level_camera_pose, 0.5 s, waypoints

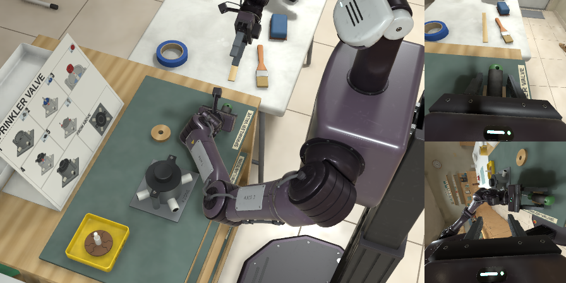R 83 1199 1157, -32 37 -87, 12 93 35, 56. L 58 1403 1111, 28 64 71, 93 0 -36, 56. Base. Camera 1434, 1 81 58, 100 -1 0
R521800539468537413512593535056 L515851528528564571593500464056 B500500500

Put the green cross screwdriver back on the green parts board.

L513839520527564571593500464080
